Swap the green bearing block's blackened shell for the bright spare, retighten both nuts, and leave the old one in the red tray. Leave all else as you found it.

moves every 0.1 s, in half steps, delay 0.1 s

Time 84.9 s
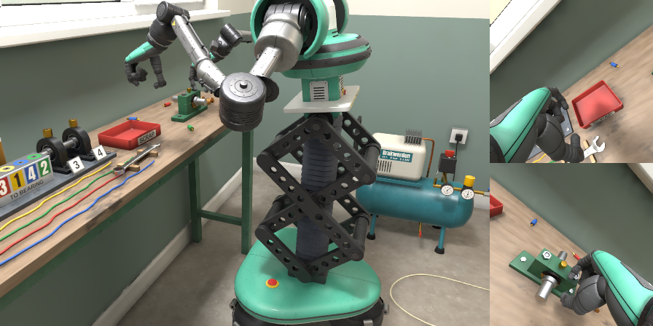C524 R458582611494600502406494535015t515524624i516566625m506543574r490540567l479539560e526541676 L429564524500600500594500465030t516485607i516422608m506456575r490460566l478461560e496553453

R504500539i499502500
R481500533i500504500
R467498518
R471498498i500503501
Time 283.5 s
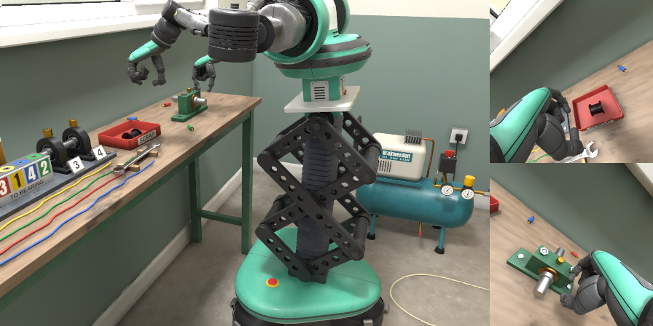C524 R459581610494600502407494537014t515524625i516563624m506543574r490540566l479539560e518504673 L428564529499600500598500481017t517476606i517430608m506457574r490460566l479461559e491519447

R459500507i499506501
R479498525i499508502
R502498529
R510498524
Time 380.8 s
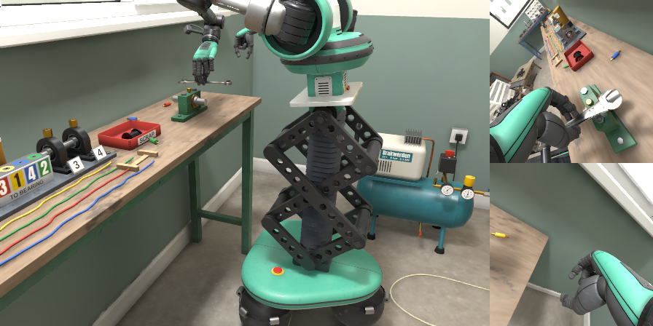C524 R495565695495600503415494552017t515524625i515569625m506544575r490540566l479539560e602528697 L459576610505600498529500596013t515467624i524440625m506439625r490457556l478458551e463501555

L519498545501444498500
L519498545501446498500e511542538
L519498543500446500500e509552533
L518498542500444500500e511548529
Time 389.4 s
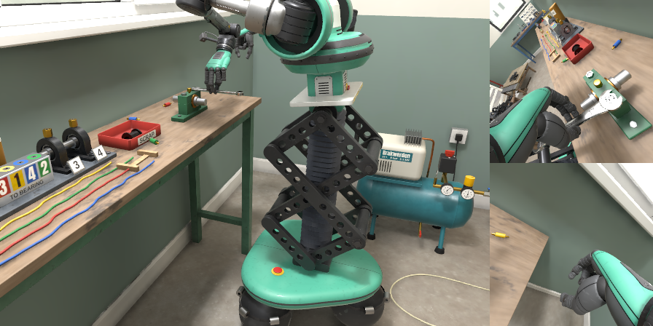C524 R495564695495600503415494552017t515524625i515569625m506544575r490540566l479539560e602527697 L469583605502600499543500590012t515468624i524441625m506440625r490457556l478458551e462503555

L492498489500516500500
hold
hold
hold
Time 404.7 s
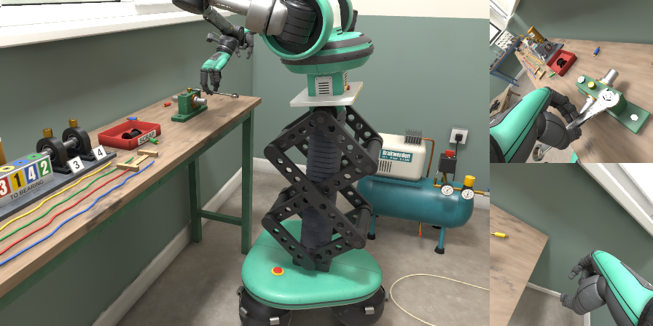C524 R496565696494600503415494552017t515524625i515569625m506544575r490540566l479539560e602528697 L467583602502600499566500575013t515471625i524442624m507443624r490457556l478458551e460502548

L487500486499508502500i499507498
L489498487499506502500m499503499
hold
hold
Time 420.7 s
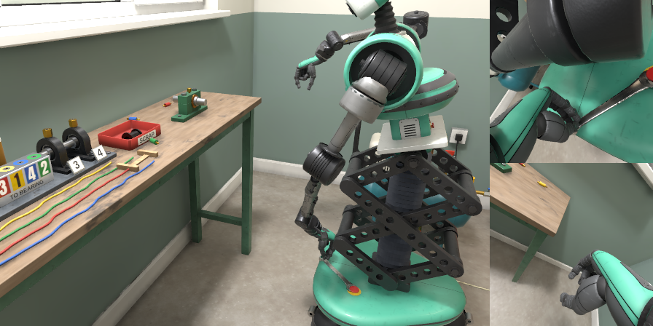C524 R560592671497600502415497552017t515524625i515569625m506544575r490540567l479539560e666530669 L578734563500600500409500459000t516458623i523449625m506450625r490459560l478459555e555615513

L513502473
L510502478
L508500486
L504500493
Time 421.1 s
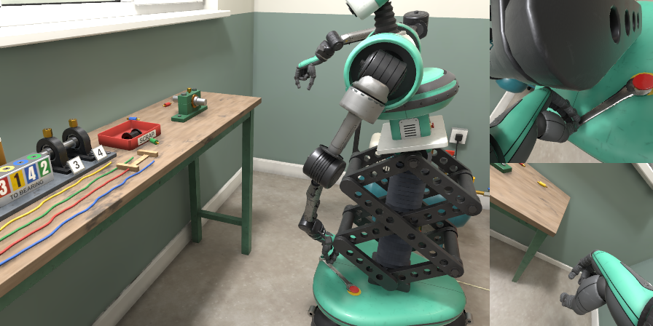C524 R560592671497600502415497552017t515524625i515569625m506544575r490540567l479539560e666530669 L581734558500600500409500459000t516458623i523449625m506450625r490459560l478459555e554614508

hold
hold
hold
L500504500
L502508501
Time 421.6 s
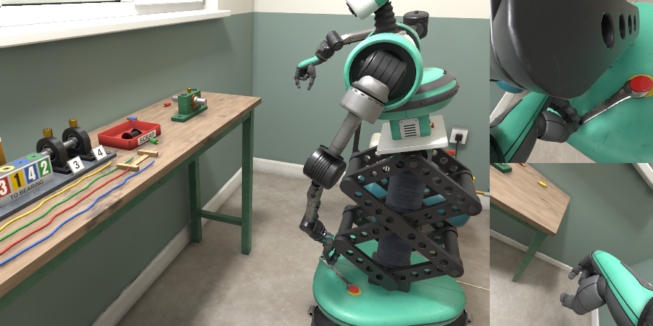C524 R560592671497600502415497552017t515524625i515569625m506544575r490540567l479539560e666530669 L581734557500600500409500459000t516458623i523449625m506450625r490459560l478459555e554614507

L502510501
L500508500
L500506500
L500504500
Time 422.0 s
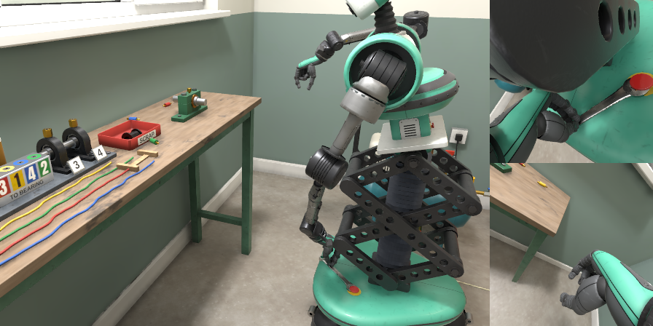C524 R560592671497600502415497552017t515524625i515569625m506544575r490540567l479539560e666530669 L581736557500600500409501459000t516458623i523449625m506450625r490459560l478459555e557615509

Li500502500
hold
hold
hold
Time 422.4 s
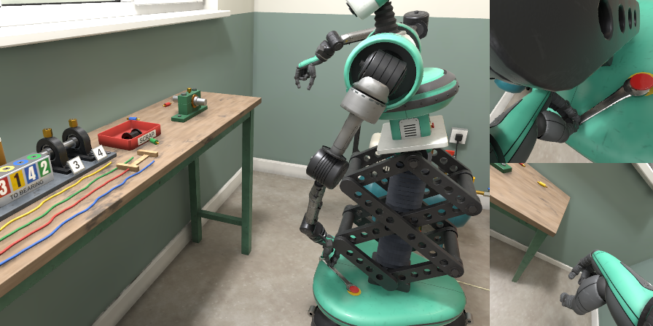C524 R560592671497600502415497552017t515524625i515569625m506544575r490540567l479539560e666530669 L581736557501600500409501459000t515458623i524450625m506450625r490459560l478459555e557615510

L500498500499500502500
L500494500
L495490509
L488486516
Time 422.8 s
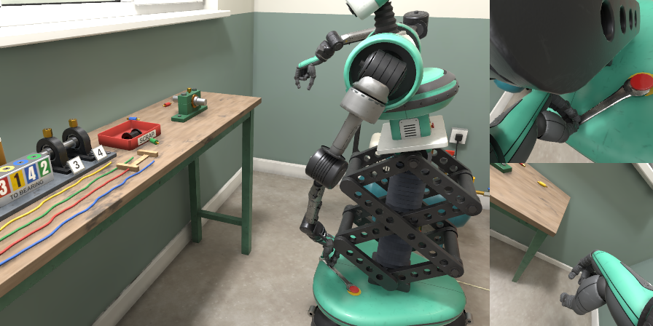C524 R560592671497600502415497552017t515524625i515569625m506544575r490540567l479539560e666530669 L581736557500600500409500459000t515458623i524450625m506450625r490459560l478459555e556615509

L483488527
L477492533
L477494537
L478494536
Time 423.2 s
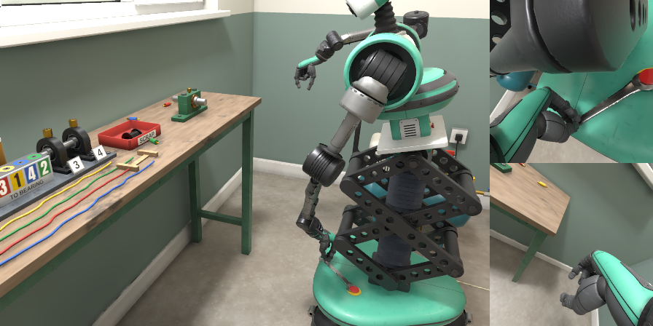C524 R560592671497600502415497552017t515524625i515569625m506544575r490540567l479539560e666530669 L578734562500600500409500459000t515458623i524450625m506450625r490459560l478459555e554614512

L480492532
L482488529t501496499
L488486518
L495486509
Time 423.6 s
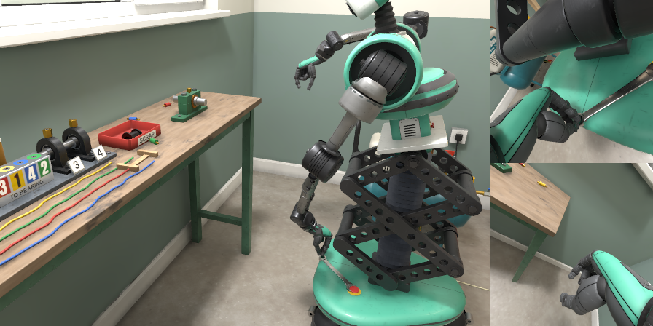C524 R560592671497600502415497552017t515524625i515569625m506544575r490540567l479539560e666530669 L573732569500600500409500459000t516458623i524450626m506450625r490459560l478459555e554614518

L499490502
L500496500
hold
hold
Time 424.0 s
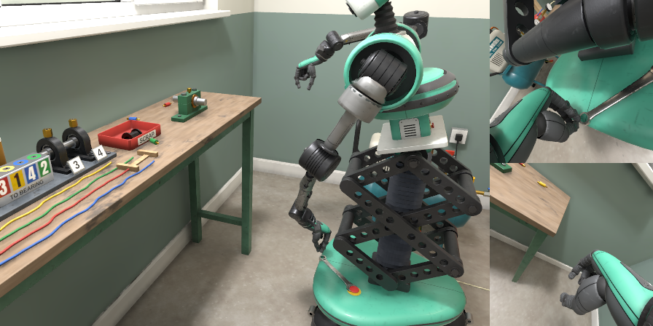C524 R560592671497600502415497552017t515524625i515569625m506544575r490540567l479539560e666530669 L573730570500600500409500459000t516458624i524449626m506450625r490459560l478459555e552613517

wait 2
Lt503496499i501496501m501500500
Lt524486495i505474504m501487505r500502504l501501501
Lt541474484i506441496m502452507r499497534l501502515
Lt542462470i502423477m499416491r495460559l494486541
Lt521457461i501436467m497417474r491405538l484444544
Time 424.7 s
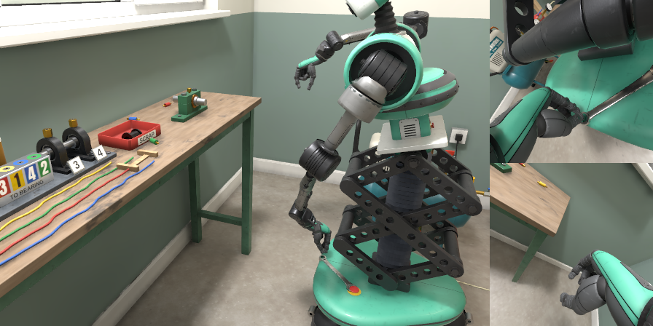C524 R560592671497600502415497552017t515524625i515569625m506544575r490540567l479539560e666530669 L573730570500600500409500459004t540446619i529420629m508432631r491462570l479461559e553613517

Lt499463466i497462472m496448472r492401501l480419514
Lt492478480i497487487r498438477l486435488
Lt494493494i496502501m499497496l496472484
Lt499507506i493524520m499522515r501505504
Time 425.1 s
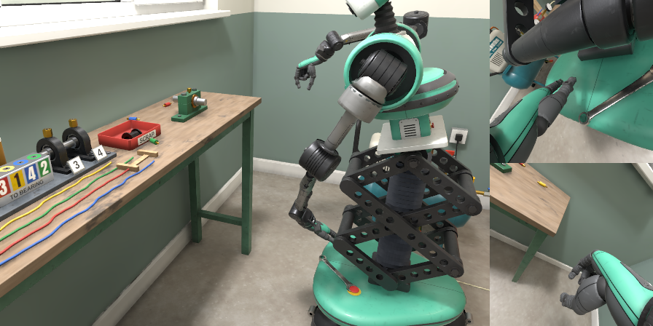C524 R560592671497600502415497552017t515524625i515569625m506544575r490540567l479539560e666530669 L573730570500600500409500459031t560399576i527357598m504349605r481360603l460386594e553613517

Lt495522512i490555529m499568519r502544521l502520512
Lt484535511i492574522m501597487r505588504l511561510
Lt471543501i498568507m503576457r507587464l517576481
Lt473536494i501539498m501536453r506553450l513554462
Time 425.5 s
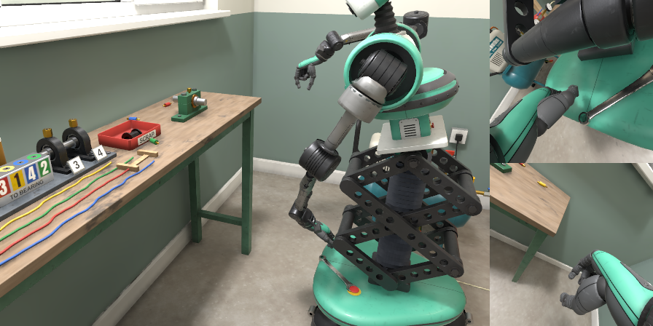C524 R560592671497600502415497552017t515524625i515569625m506544575r490540567l479539560e666530669 L573730570500600500409500459000t550418588i516410628m505420622r484407620l464408602e553613517

Ll509519467
Lt492509497i500503499m501502491
Lt496503497i500502499r500500494l502500494
R500502500e497492498 L500498500t497502498i500503499m500500499l501500495
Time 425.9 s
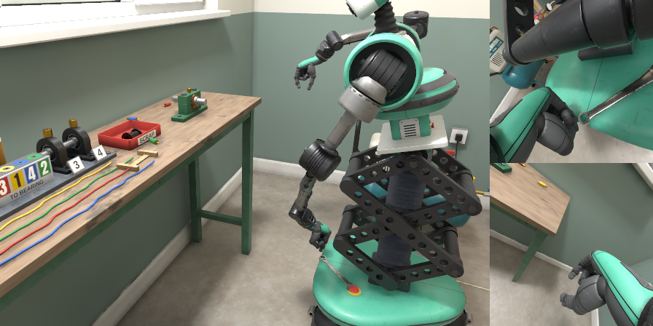C524 R560592671497600502415497552017t515524625i515569625m506544575r490540567l479539560e666530669 L573730570500600500409500459000t524453582i517449626m506456575r490460571l477462565e553613517

R501510503500502500500e485450485 L499496502i500504499l500499496e478504490
R498526503499502497500e472432477 Le462510481
R494546499498500495500e467470489 Li500501500e450518474
R493558501497498494500e474518501 Le444520473
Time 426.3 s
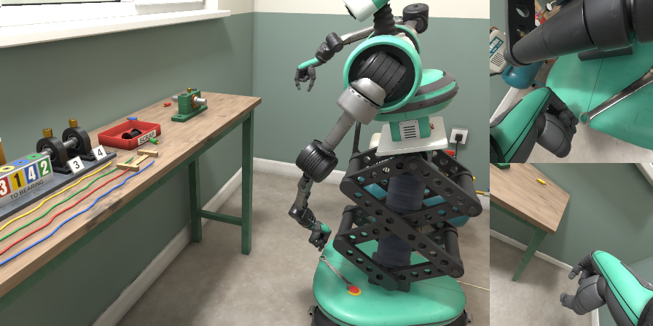C524 R561595671498600502415497553017t515524625i515569625m506544575r490540567l479539560e663522667 L573730570499600500409499459000t521455581i517452625m506456574r490460566l478461559e549614515

R494564503497500494500e478538506 Le445522476
R495560504498500495500e480538507 Le449522481
R497554501498500495500e481534505 L502498501501500498500e458520485
R498540499497500496500e486526504 Le471514491
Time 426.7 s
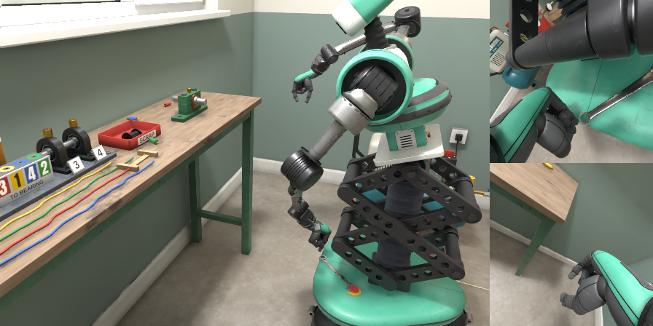C524 R559608672503600500415503552017t515524625i515569625m506544575r490540567l479539560e657528668 L572730570499600500409499459000t521455580i517452624m506456574r490460566l478461559e538618510

R500524500e492516502 L501500498
L500500500
hold
hold
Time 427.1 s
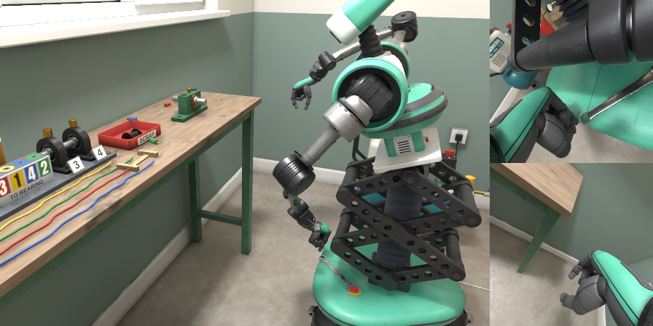C524 R559614672504600499415505552017t515524625i515569625m506544575r490540567l479539560e656531668 L572730570500600500409500459000t521455580i517452624m506456574r490460566l478461559e533621508

hold
hold
L506506497
L512514495500502500500
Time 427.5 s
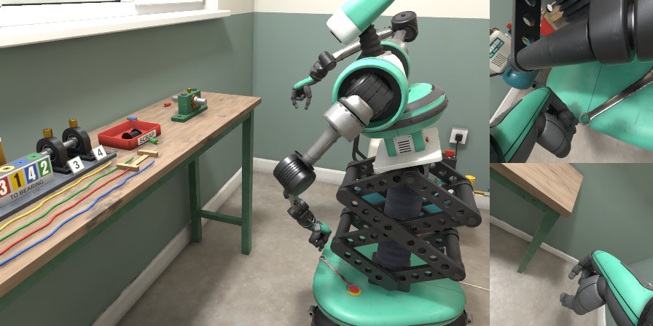C524 R559614672505600499415505552017t515524625i515569625m506544575r490540567l479539560e656531668 L573730570500600500409500459000t521455580i517452624m506456574r490460566l478461559e534621509

L515524494
L515526494
L509518496
hold
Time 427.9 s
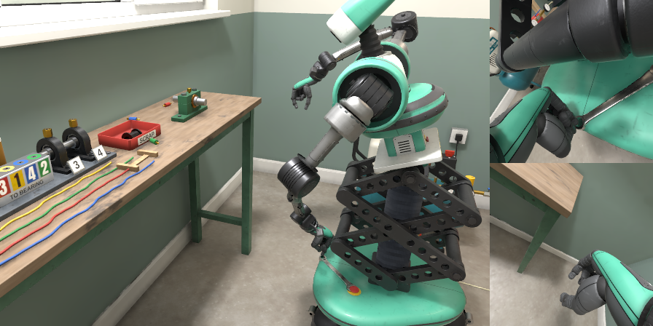C524 R559614672505600499415505552017t515524625i515569625m506544575r490540567l479539560e656531668 L576735569500600500408500460000t521455580i517452624m506456574r490460566l478461559e537623510

hold
hold
L500504500
L500508500
L500510500
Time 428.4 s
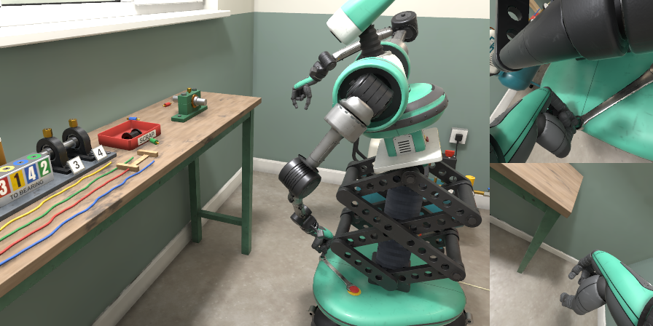C524 R559614672505600499415505552017t515524625i515569625m506544575r490540567l479539560e656531668 L576736569500600500408500460000t521455580i517452624m506456574r490460566l478461559e538624510

L500508500
hold
L498500499
L489500496500498500500
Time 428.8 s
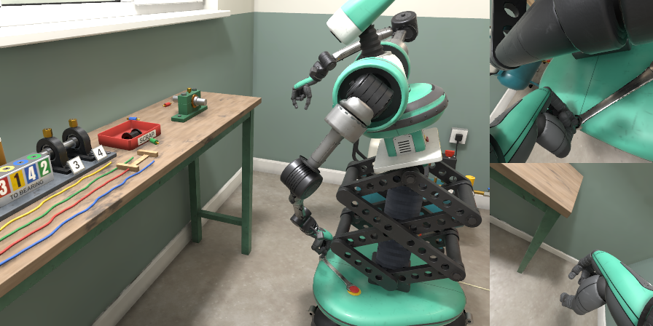C524 R559614672505600499415505552017t515524625i515569625m506544575r490540567l479539560e656531668 L576737569500600500408500460000t521455580i517452624m506456574r490460566l478461559e539625511

L480500491500496500500
L471500486500494500500
L467500481500492500500
L464500478500492500500
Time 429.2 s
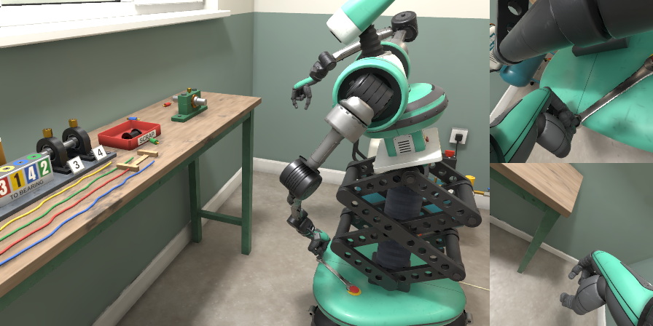C524 R559614672505600499415505552017t515524625i515569625m506544575r490540567l479539560e656531668 L571737567500600500410500457000t521455580i517452625m506456574r490460566l478461559e538624509

L462500474499492502500
L462500474499492502500
L461500471500492500500
L465500469500492500500
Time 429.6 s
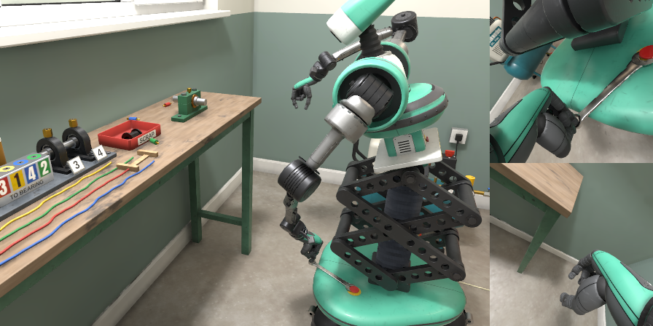C524 R559614672505600499415505552017t515524625i515569625m506544575r490540567l479539560e656531668 L562737561500600500413500451000t521455580i517452625m506456574r490460566l478461559e536622502

L468500466500492500500
L473500471500492500500
L479500477500494500500
L487500486
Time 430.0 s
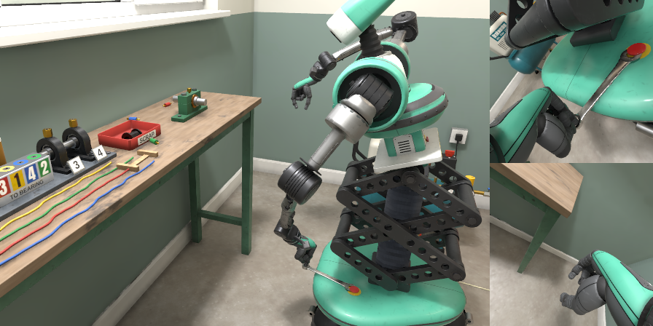C524 R559614672505600499415505552017t515524625i515569625m506544575r490540567l479539560e656531668 L557737555500600500415500447000t521455580i517452625m506456574r490460566l478461559e536621497

hold
hold
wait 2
Le508504493
Le515508490
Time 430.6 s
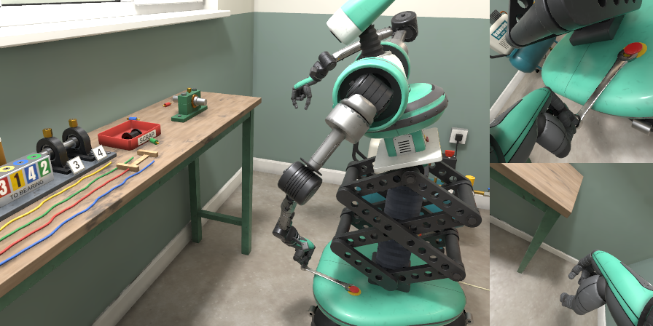C524 R559614672505600499415505552017t515524625i515569625m506544575r490540567l479539560e656531668 L556737554500600500416500446000t521455580i517452625m506456574r490460566l478461559e536621496

L500500496
L492500489500498500500
L488502484500496500500
L486502481500494500500
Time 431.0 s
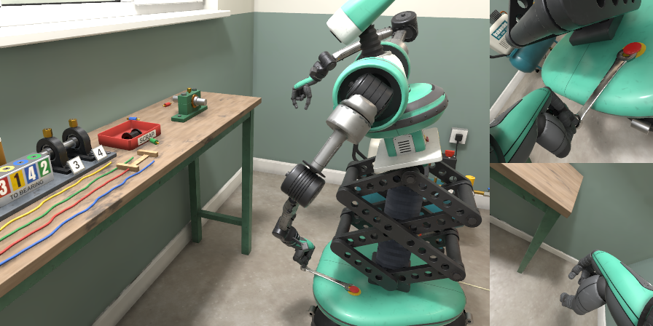C524 R559614672505600499415505552017t515524625i515569625m506544575r490540567l479539560e656531668 L555737553500600500416500445000t521455580i517452625m506456574r490460566l478461559e538621493

L487504479
L487504479500496500500
L487504479500496500500
L487502474500494500500
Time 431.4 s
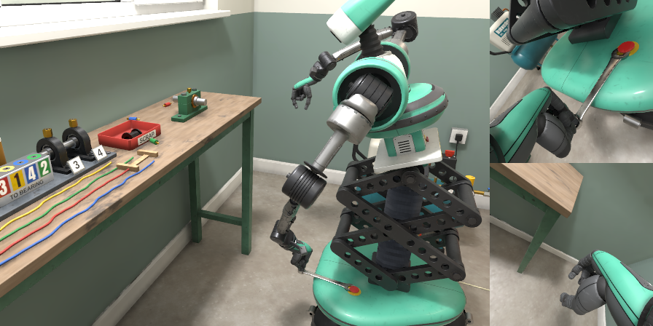C524 R559614672505600499415505552017t515524625i515569625m506544575r490540567l479539560e656531668 L553738549500600500418500443000t521455580i517452625m506456574r490460566l478461559e538621491

L486502472500494500500
L486502467500494500500
L486502464499494502500
L486500460500492500500
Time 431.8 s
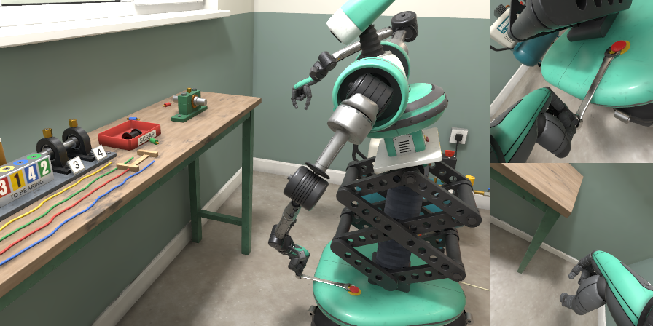C524 R559614672505600499415505552017t515524625i515569625m506544575r490540567l479539560e656531668 L550738543500600500421500439000t521455580i517452625m506456574r490460566l478461559e539620487

L486500455500492500500
L490500453500492500500
L491498458500492500500
L494500462500492500500
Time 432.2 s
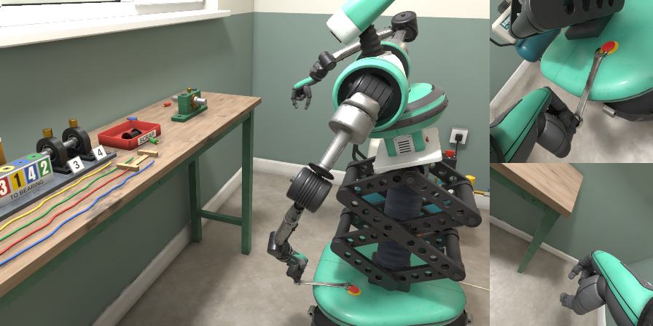C524 R559614672505600499415505552017t515524625i515569625m506544575r490540567l479539560e656531668 L547738534500600500424500435000t521455580i517452625m506456574r490460566l478461559e540618481

L495500472
L499500486500498500500
hold
hold
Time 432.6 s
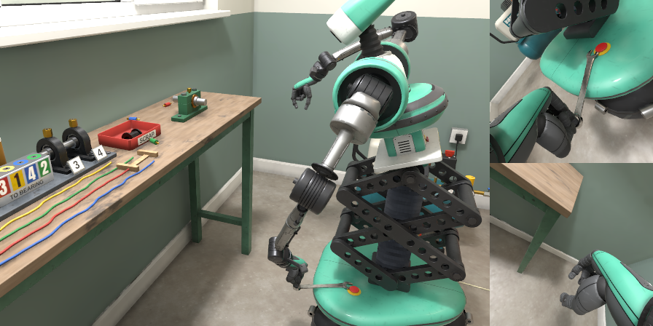C524 R559614672505600499415505552017t515524625i515569625m506544575r490540567l479539560e656531668 L546738528500600500427500432000t521455580i517452625m506456574r490460566l478461559e542617478

L499498493500498500500
L498498487500494500500
L498500478500494500500
L499500474500494500500
